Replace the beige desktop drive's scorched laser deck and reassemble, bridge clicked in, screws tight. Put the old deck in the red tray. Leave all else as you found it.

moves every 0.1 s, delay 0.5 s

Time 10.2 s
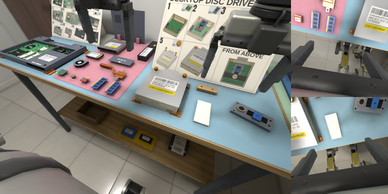C545 R549545307500600500591500459110e600500258 L476535332500600500591500459110e413482298 E525545

hold
E491499
E469496
E437493
E404489
E376486
E359484
E353483
E361484
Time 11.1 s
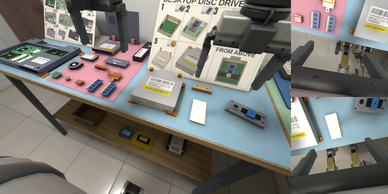C545 R540545312500600500595500469110e597500268 L466535329500600500595500469110e406482288 E518545

E382486
E413490
E449494
hold
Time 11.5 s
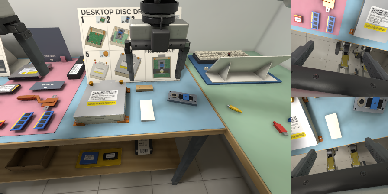C541 R491547320500600500597500524110e562502313 L419536295500600500597500524110e390483229 E486541

hold
hold
hold
hold
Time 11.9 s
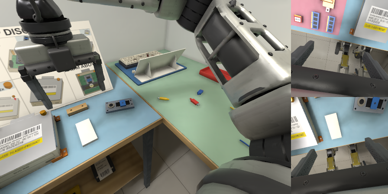C538 R454548308500600500578500562110e522503331 L399537255500600500578500562110e400484182 E462538

hold
B500500502
B502500512
B506500529
B510500546
L499501499 B512501556
R499500499 B512501558
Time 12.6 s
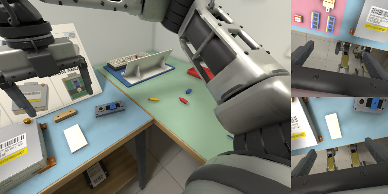C538 R452548306500600500576500565110e518503331 L398537252500600500576500565110e402484179 E460538

B510501551
B507500536
R501500501 B503500516
L501499501
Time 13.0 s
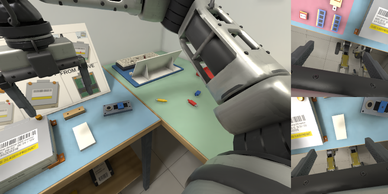C538 R452548306500600500576500565110e516503332 L398537252500600500576500565110e402484177 E460538

hold
hold
R500500500
hold
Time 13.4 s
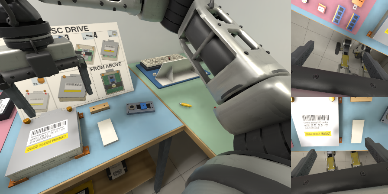C538 R452548306500600500576500565110e518503331 L398537251500600500576500565110e402484179 E460538

hold
R500498500 L500498500
R500492500e500492500 L500492500e500492500
R500483500e500483500 L500483500e500483500
R500477500e500478500 L500477500e500478500
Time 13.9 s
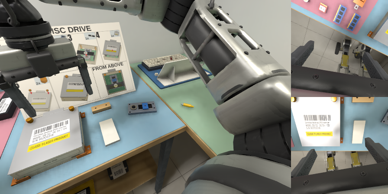C538 R452548306500600500576500565110e518503331 L398537252500600500576500565110e402484179 E460538

R500476500e500477499 L500476500e501478500
R500477500e500479499 L500477500e501479500
R500483500e500481501 L500482500e499481500
R500491500e500488501 L500491500e498487500
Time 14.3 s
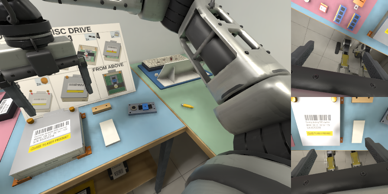C538 R452547306500600500576500565110e519503331 L398537252500600500576500565110e402484179 E460538

hold
hold
hold
hold
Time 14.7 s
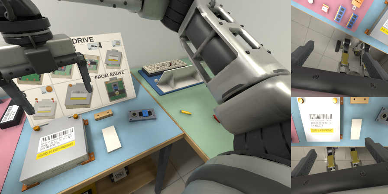C538 R452547306500600500576500565110e518502331 L398536252500600500576500565110e402484180 E460538

R497504503500523500494
R495508507500545500487
R494510509500555500500
R495509509500555500494e501493497
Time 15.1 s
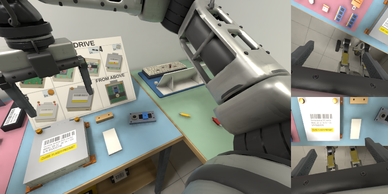C538 R452548306500600500576500565110e519503331 L398537251500600500576500565110e401484179 E460538

R495509508500556500500e500492496
R494509508500556501493e499493496
R494509509500556501500e499495497
R494509509500555500494e498494496
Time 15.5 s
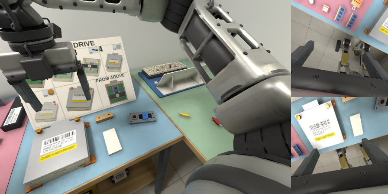C538 R450551309500600500598500518097e518502331 L398537252500600500576500565110e402484179 E460538

R495510508500555500500e496495496
R494510508500555500493e496495496
R494509509500556500500e496495495
R494509508500556500494e496495495
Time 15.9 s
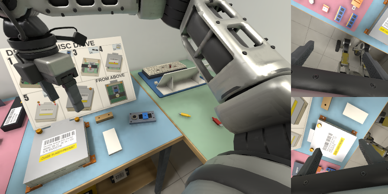C538 R448555312500600500580500440084e518499329 L398537251500600500576500565110e402484179 E460538

R495509508500556500500e495495495
R495509509500555500493e495494494
R494510509500555500500e494495494
R494510508500555500494e493495494
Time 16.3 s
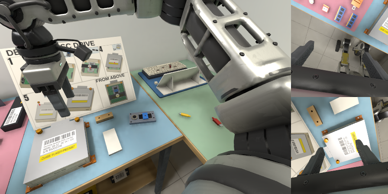C538 R445559316500600500511500401071e516497327 L398537251500600500576500565110e401484179 E460538

R494509508500556500500e493495493
R495509509500556500493e492495492
R495510509500556500500
R494510508500555500494e493502498
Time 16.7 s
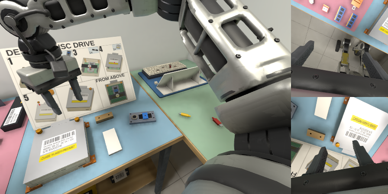C538 R443563320500600500435500424058e513495325 L398537251500600500576500565110e402484179 E460538

R494509508500555500500e493506501
R495509508500555500493e495508502
R496508507500556500500e494504499
R496508505500552500500
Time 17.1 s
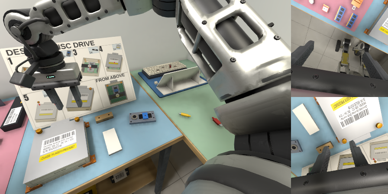C538 R441567323500600500400500496045e510493322 L398537251500600500576500565110e402484179 E460538

R497510505500534500500
R498512504500514500500
R498509503
R499504501500500500500
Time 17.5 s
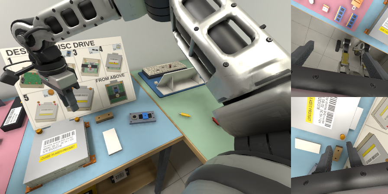C538 R438571326500600500429500570032e507495322 L398537251500600500576500565110e402484179 E460538

hold
hold
R500508499500507500500
R500517497500513500500
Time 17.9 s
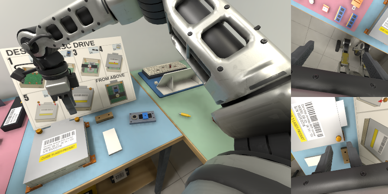C538 R437575328500600500454500589032e505497321 L398537251500600500576500565110e402484179 E460538

R499522497500512500500
R499522498500508500500
R500520499500505500500
R500515499500502500476
R500508500
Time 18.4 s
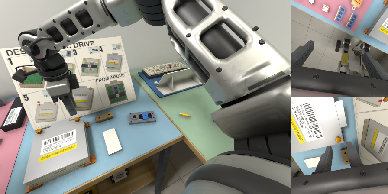C538 R437578328500600500460500592032e504497321 L398537251500600500576500565110e401484179 E460538

hold
hold
R500501500500496500500
R500501500500475500500
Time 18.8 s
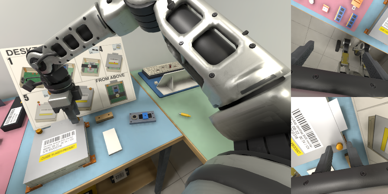C538 R437586327500600500470500595032e502501322 L398537251500600500576500565110e402484179 E460538

R500501500500452500500e507514512
R500501500500441500500
R500501500500439500500
R500501500500438500500
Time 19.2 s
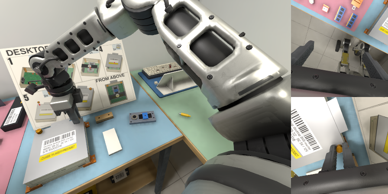C538 R437587327500600500470500595014e502501322 L398537252500600500576500565110e401484179 E460538

R500501500500438500500
R500501500500438500500
R500501500500438500500
R500501500500438500500
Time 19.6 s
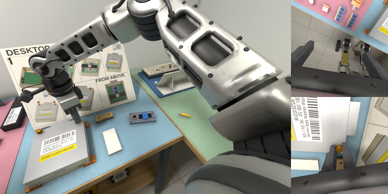C538 R437587327500600500417500556014e504506326 L398537251500600500576500565110e401484179 E460538

R500501500500438500500
R500501500500438500500
R500501500500438500500
R500501500500439500500e502507503
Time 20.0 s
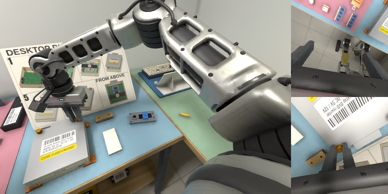C538 R437587327500600500405500469014e506511329 L398537252500600500576500565110e401484179 E460538

R500501500500439500500
R500501500500438500500
R500501500500438500500
R500501500500438500500e502506502
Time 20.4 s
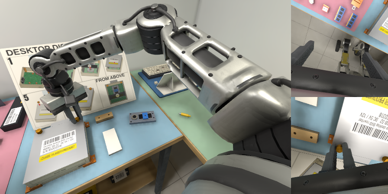C538 R437587327500600500465500407014e507515331 L398537251500600500576500565110e401484179 E460538

R500501500500438500500
R500501500500438500500
R500501500500438500500
R500501500500438500500e500504501
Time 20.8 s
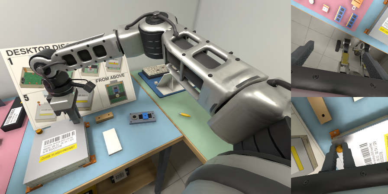C538 R437587327500600500550500414014e507518332 L398537252500600500576500565110e401484179 E460538

R501501500500438500500
R501501500500438500500
R501501500500443500500
R501501500500464500500
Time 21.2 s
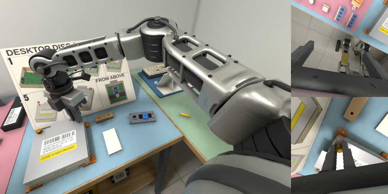C538 R437587327500600500599500486014e508521333 L398537251500600500576500565110e401484179 E460538

R501501500500486500500
hold
hold
R500501500500500500510
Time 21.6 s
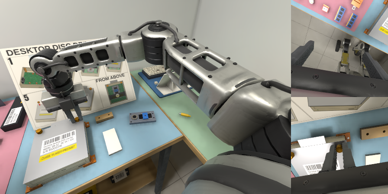C538 R437587327500600500573500568014e508523333 L398537252500600500576500565110e402484179 E460538

hold
R500500500500500500500
hold
R500500500500504500500
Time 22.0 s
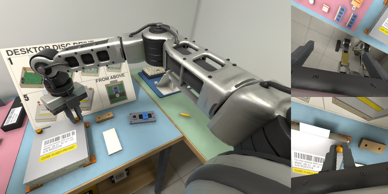C538 R437587327500600500557500582014e508523333 L398537252500600500576500565110e402484179 E460538

R500500500500524500500
R500500500500546500500e499495499
R499500500500556500500
R499500500500558500500
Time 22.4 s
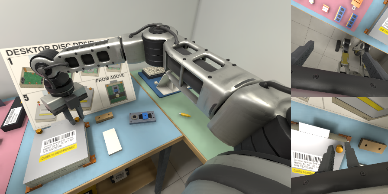C538 R437587327500600500557500582024e508523333 L398537251500600500576500565110e402484179 E460538

R500500501500559500500e499493498
R500499500500559500500
R500499500499559500500
R500500500499558500500
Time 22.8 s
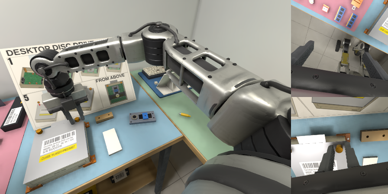C538 R437588327500600500591500541024e508522333 L398537252500600500576500565110e401484179 E460538

R500500500500558500500
R500500500501559500500e499490497
R500500500500559500500
R500500500500559500500
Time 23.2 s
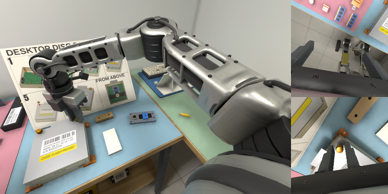C538 R437587327500600500590500457024e507519332 L398537251500600500576500565110e402484179 E460538

R500500500500558500500
R500500500500558500500
R500500500500559500500
R500500500500559500500e498491496
